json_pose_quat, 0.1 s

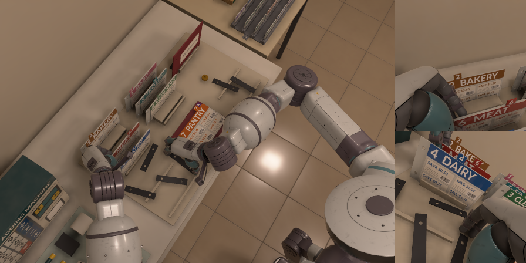R 684 69 28, 1 0 -100, 100 4 1, 100, tips 21 -2 153, 30 118 155, 6 119 154. L 846 243 112, -1 -46 -89, -99 -14 9, 16, tips 21 -40 153, 30 -76 155, 5 -77 155. Base. Camera 413 494 1386, 20 -37 -91, -76 -64 9
{"right": {"position": [0.684, 0.069, 0.028], "rotation": [0.003, 0.693, 0.721, 0.002], "gripper": 0.100, "thumb": [0.021, -0.002, 0.153], "index": [0.030, 0.118, 0.155], "middle": [0.006, 0.119, 0.154]}, "left": {"position": [0.846, 0.243, 0.112], "rotation": [0.185, 0.741, -0.628, 0.149], "gripper": 0.016, "thumb": [0.021, -0.040, 0.153], "index": [0.030, -0.076, 0.155], "middle": [0.005, -0.077, 0.155]}, "base": [0.000, 0.000, 0.000]}

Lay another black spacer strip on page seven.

{"right": {"position": [0.684, 0.069, 0.024], "rotation": [-0.001, 0.693, 0.721, -0.001], "gripper": 0.089, "thumb": [0.021, 0.005, 0.153], "index": [0.030, 0.113, 0.155], "middle": [0.006, 0.112, 0.154]}, "left": {"position": [0.846, 0.243, 0.111], "gripper": 0.007, "thumb": [0.021, -0.046, 0.153], "index": [0.030, -0.071, 0.155], "middle": [0.005, -0.072, 0.155]}}
